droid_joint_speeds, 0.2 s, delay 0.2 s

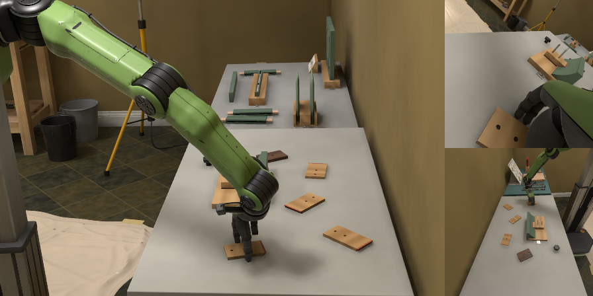R joints -58 52 39 59 44, -31 -594 14, 0 0 -100, 99 17 0, 66, tips 15 6 124, 24 87 126, 6 87 125, -10 40 66. Torso joints 851. Base. Camera -1304 -577 771, 93 2 -37, 0 -100 -5

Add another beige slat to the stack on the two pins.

[0.00, 0.00, -0.01, 0.01, 0.00, 0.52, 0.000, 0.008, 0.000, 0.000, -0.010, 0.000, 0.000, -0.010, 0.000, 0.000, 0.000, 0.000, 0.000, 0.000, 0.000, 0.00]
